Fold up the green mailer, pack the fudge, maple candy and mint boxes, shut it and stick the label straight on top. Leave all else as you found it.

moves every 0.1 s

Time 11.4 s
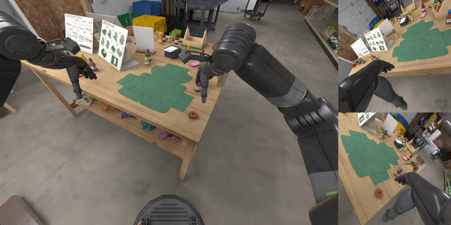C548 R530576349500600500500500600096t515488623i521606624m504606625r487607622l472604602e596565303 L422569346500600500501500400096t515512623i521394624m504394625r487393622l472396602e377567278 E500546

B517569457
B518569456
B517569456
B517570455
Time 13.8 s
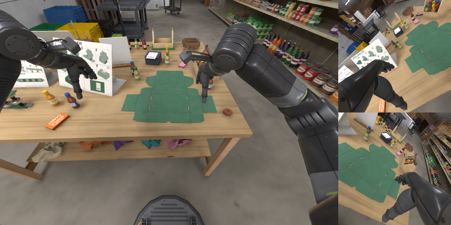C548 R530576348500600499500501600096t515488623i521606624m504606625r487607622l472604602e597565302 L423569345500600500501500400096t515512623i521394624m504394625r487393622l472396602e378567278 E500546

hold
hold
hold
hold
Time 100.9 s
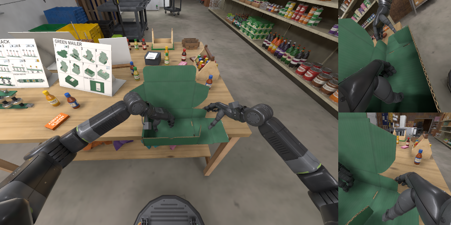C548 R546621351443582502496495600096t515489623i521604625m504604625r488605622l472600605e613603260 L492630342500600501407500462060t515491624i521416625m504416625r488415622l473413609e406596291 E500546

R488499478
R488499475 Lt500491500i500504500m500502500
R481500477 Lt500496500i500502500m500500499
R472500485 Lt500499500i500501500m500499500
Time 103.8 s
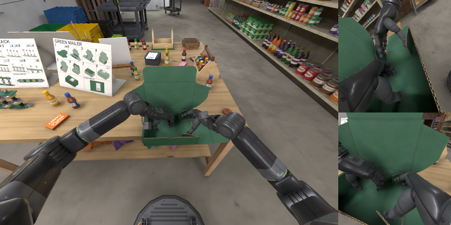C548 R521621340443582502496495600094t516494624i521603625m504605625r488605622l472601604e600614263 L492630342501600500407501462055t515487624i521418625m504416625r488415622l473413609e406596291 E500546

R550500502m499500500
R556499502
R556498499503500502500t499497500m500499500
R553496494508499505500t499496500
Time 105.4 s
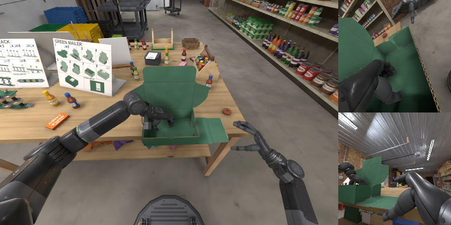C548 R573624324414528542504420560096t515490623i521603625m504605625r488605622l472602604e590624220 L492630342500600501407501462055t515487624i521418625m504416625r488415622l473413609e406596291 E500546

R495523504516495505500
R490509513
R487500519
R488499519
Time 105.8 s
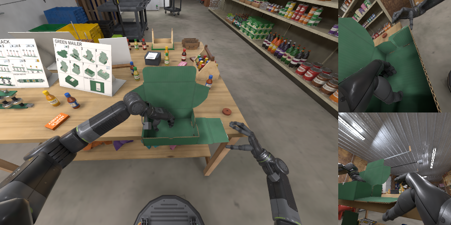C548 R570628329411521542504415552096t515490623i521603625m504605625r488605622l472602604e584628229 L492630342501600501407501462055t515487624i521418625m504416625r488415622l473413609e406596291 E500546

R488499519
R489498518
R492498512
hold
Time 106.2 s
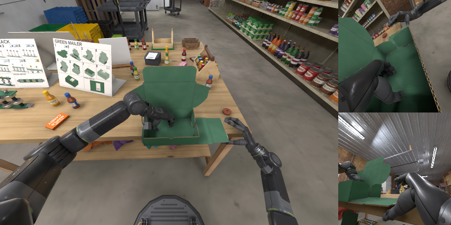C548 R567628335411521541504415553096t515490623i521603625m504605625r488605622l472602604e583629234 L492630342501600501407501462055t515487624i521418625m504416625r488415622l473413609e406596291 E500546

R500500501
hold
hold
R497484502495496499500t500509501i500496500m500494500r500495500l500495503
R495468504489494498500t500514501i500490500m500488500r500490500l500490504
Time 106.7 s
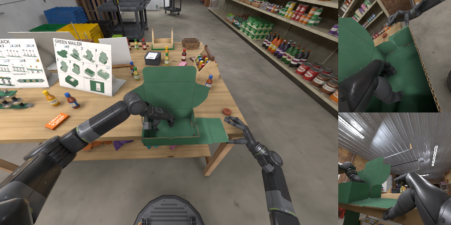C548 R566624335410524537502417556090t515495624i521599626m504601625r488602622l472598605e584628234 L492630342501600501407501462055t515487624i521418625m504416625r488415622l473413609e406596291 E500546

R493459506485495497500m500488500r500489500l500491504
R490461507483499496500t500499500i500494498m500495500r500490500e535483491
R485464509482503495500i500500499m500495500r500496500e539478491
R480467510481505494500t501505500m500499500r500495500l500499500
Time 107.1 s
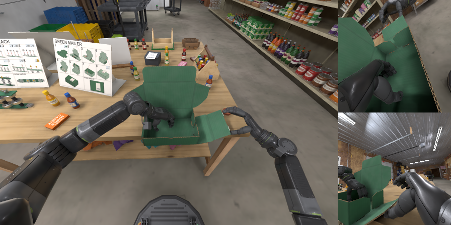C548 R562610338412537530497433574081t514496624i521592625m504591625r488591622l472590609e598621232 L492630342500600501407501462055t515488624i521418625m504417625r488415622l473413609e406596291 E500546

R474472510482507492500t502521500i500494501m500496500
R470475510484508490500t502535498i499486501m500494500r500499500l500502499
R470480508488507490500t503541493i499479499m500489499
R473484506491506491500t501488500i500504499m500501500e538454522
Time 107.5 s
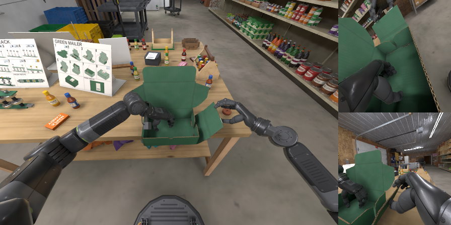C548 R552602341421554528496449586037t511529622i520575625m505586625r488589622l473587610e618603235 L492630342500600501407501462055t515488624i521418625m504417625r488415622l473413609e406596291 E500546

R473488504493505492500t503474501e514479522
R467490505494505492500t506467501m498504501e491508525
R463492507494505491500t507479499m498503501l499504499
R465500507495505492500t509488499m498502501
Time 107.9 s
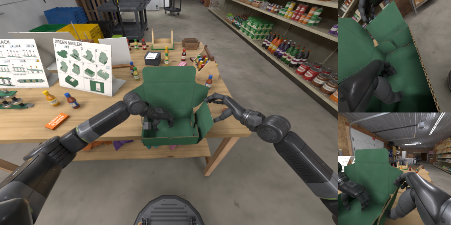C548 R540597343430565529495455589078t510497623i521589625m506590625r488589622l473589609e618602245 L491630342500600501407501462056t515488624i521418625m504416625r488415622l473413609e406596291 E500546

R470509506496505495500t509497500i500499500
R474516504497504497500t505515502i500494501m498495501
R476521504497503497500t503531501i500487500m497490500
R477525505495502497500t506544497i500482499m496485500
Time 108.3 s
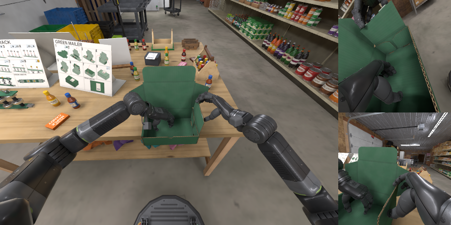C548 R531598344434567533496452588068t504506624i521580626m511596624r488589622l472591609e609610252 L491630342500600501407501462056t514488624i520417625m504416625r488415622l473413609e406596292 E500546

R478528506494502497500t510539497
R479531506493503498500t513526497i499494500m493484501
R480534506492504498500t516506501i498501500m492487501
R485533506t518495503i498503500m491488501
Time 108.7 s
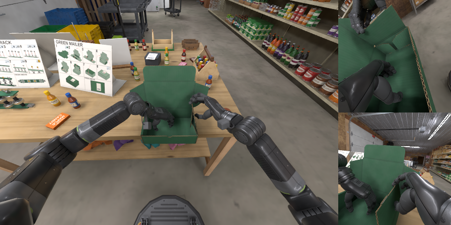C548 R525600344437569535495450587047t496529619i525582626m513599623r488589622l472591609e603615255 L491630343500600501407501462058t513489624i520417625m504416625r488415622l473413609e406596293 E500546

R491530508491503500500t519488505i497503500m490488502
R496528508t519484506i495502500
Rt518487505i494494500m494486501r500497500l500498501
Rt507478501i499503499m499500500r500499500l500499500
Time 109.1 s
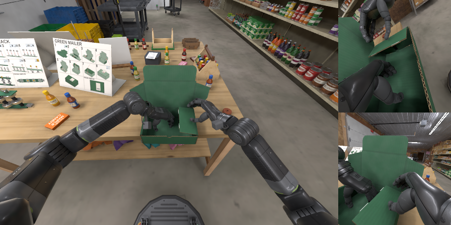C548 R524606344438571532496456590049t514520624i521583626m504585625r488588622l472590609e600617252 L492629342501600500407501463059t515491624i522418625m504417625r488415622l473413609e406596291 E500546

Rt505477500i500505499m500503500r500501500l500501500
Rt503476500
Rt501481499
Rt498486498
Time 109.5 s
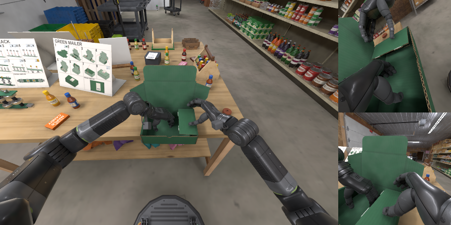C548 R524606344437571532497456590074t520500625i521589625m504589625r488589622l472592608e600617252 L492630342501600501407501462059t514490624i521417625m504416625r488415622l473413609e406596291 E500546

Rt497491498
Rt495494498
Rt495497499
Rt494499499
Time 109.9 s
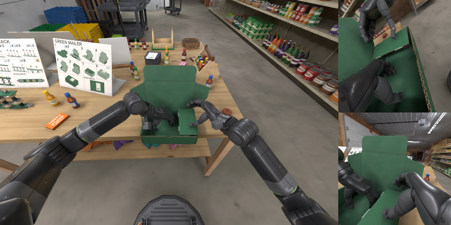C548 R523606344437571532497457590077t518497623i521589625m504589625r488590622l472592608e600617252 L492630342501600501407501462059t514490624i521417625m504416625r488415622l473413609e406596291 E500546

Rt494500500
Rt494501500
Rt494503500
Rt494504500
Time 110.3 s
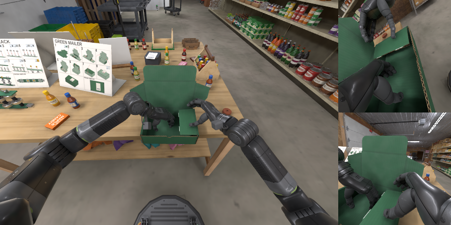C548 R523606344437571532497457590075t516499624i521589625m504589625r488590622l472592608e600618252 L492630342501600501407501462059t514490624i521417625m504416625r488415622l473413609e406596291 E500546

Rt495504500
Rt495504500 L499502499
Rt496504500 L499484498498498499500
L500464497497494498500
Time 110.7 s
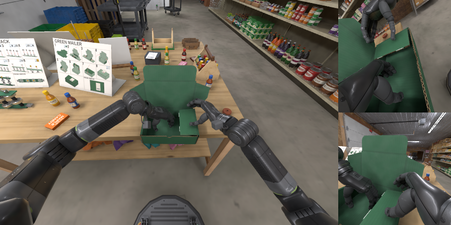C548 R523606344437571532497457590070t514503624i521589625m504589625r488590622l472592608e600617252 L492626341501600499408501461059t515490624i521416625m504416625r488415622l473413609e406595291 E500546

Rt497503500 L501455498494486495500t500501500i500499500
L501463498491480493500
L501471499489475492500
L502476500489475491500
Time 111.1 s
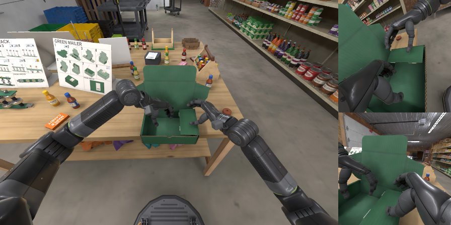C548 R523606344437571532497457590068t514506624i521589625m504589625r488590622l472592608e600617252 L492612340512599489423503436060t515491624i521416625m504416625r488415622l473413609e405592292 E500546

Rt498500500 L504480500489475490500
L506483499489475489500
Rt499499500 L511487498491474488500
L515492498492475487500
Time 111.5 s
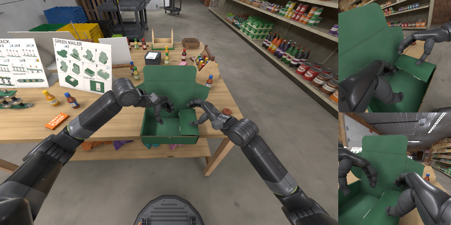C548 R523606344437571532497457590068t514506624i521589625m504589625r488590622l472592608e600617252 L497606340533593484450503413060t515491624i521416625m504416625r488415622l473413609e406595291 E500546

L518497497494476486500
Rt499499500 L520500497494476485500
Rt499499500 L522502497495475484500
L523503497495476485500
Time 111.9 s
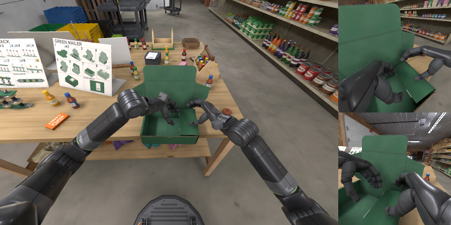C548 R523606344437571532497457590068t514506624i521589625m504589625r488590622l472592608e600617252 L506605339555583492482503402060t515491624i521416625m504416625r488415622l473413609e412603287 E500546

Rt500498500 L522508498496480488500
L518514500497486492500
L513520501499492495500
L507521501500496498500e505510490
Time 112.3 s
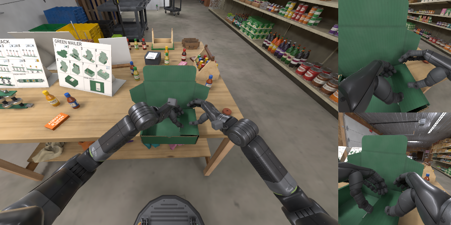C548 R523607344437571532497457590069t515505624i521589625m504589625r488590622l472592608e600617252 L513611340564576500499500400060t515491624i521416625m504416625r488415622l473413609e419612282 E500546

L502515500500498500500e500504494
L500506500m500499500
Lm500498501
hold
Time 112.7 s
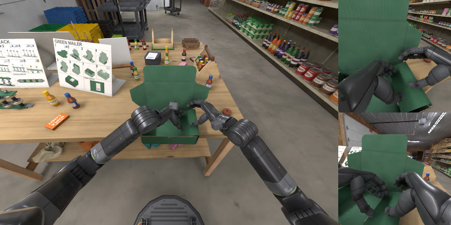C548 R524607344437571532497457590070t514504624i521589625m504589625r488590622l472592608e599618252 L513614340564577501501500400060t515491624i521416625m504417625r488415622l473413609e420613281 E500546

Rt501500500
hold
R509497500499503500500t500506500i500493500m500495500r500496500l500493501 L500501500m499498501
R526491499498508500500t500506500 L500503500m499497501
R536493497498513499500t500506500i500494500m500495500r500496500l500494500 L500504500500499500500
